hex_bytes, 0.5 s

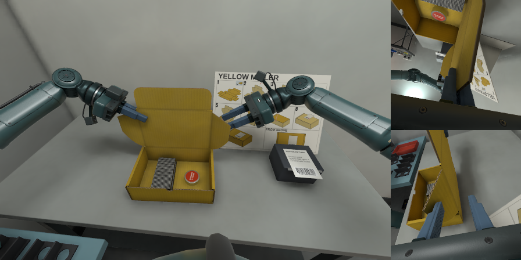R 98 294 405, -87 50 1, 3 2 100, 42. L -158 279 407, 86 50 -4, 3 2 100, 2. Base. Head 7 39. Camera 479, 0 63 78, 100 0 0

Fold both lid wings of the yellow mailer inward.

92D741A167F68047FAB178007F8801800800800FF2800800800800800
